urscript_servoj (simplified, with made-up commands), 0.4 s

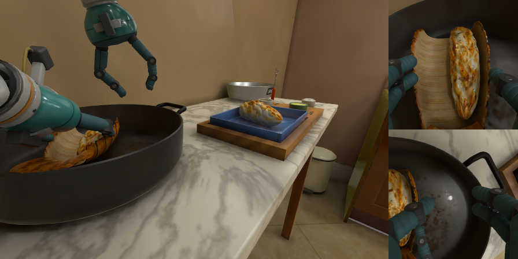R joints 99 54 -77 81 -92 104 -13, 537 -253 1034, 0 -30 -95, -51 -82 26, 45, tips 0 -31 145, 12 30 146, -12 30 146. L joints 67 21 -58 103 17 -68 138, 528 -128 962, 70 -47 -54, -60 -80 -9, 85, tips 0 51 145, 12 -50 147, -12 -51 146. Torso joints 478. Base. Head -46 20. Camera 172 -67 1073, 65 -67 -34, -72 -70 0
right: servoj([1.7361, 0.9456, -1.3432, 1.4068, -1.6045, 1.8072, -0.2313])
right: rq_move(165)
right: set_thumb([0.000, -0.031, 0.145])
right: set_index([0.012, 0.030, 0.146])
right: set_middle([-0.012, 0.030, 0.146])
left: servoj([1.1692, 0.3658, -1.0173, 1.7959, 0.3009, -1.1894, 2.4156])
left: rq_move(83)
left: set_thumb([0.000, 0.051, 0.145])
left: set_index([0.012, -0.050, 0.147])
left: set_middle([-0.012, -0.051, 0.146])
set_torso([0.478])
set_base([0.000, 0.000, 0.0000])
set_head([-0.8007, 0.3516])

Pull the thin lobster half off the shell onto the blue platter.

right: servoj([1.8303, 0.6869, -1.4310, 1.0884, -1.5660, 1.8308, -0.2612])
right: rq_move(164)
right: set_thumb([0.000, -0.032, 0.146])
right: set_index([0.012, 0.030, 0.147])
right: set_middle([-0.012, 0.031, 0.146])
left: servoj([1.1693, 0.3666, -1.0151, 1.7954, 0.3045, -1.1865, 2.4162])
left: rq_move(114)
left: set_thumb([0.000, 0.048, 0.146])
left: set_index([0.012, -0.051, 0.147])
left: set_middle([-0.012, -0.044, 0.147])
